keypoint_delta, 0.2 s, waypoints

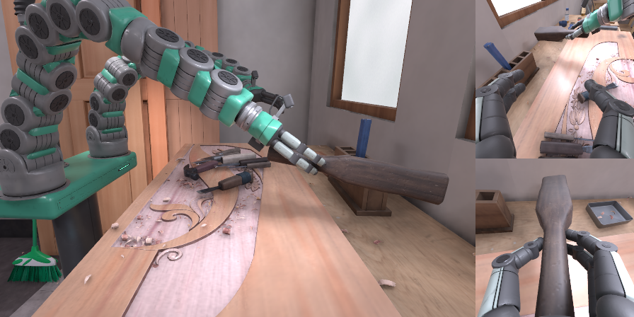R 152 155 526, 79 56 -24, -18 -17 -97, 24, tips 0 -22 144, 12 23 146, -12 16 145. L 92 80 898, 34 41 -85, -94 11 -33, 95, tips 0 57 146, 12 -55 147, -12 -55 146. Camera 333, 0 26 96, 100 1 0

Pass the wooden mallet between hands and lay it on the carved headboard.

R492491493500496490507500519t500525489i500476491m500484494 L500500500496500499504500502t500500500i500500500m500500500
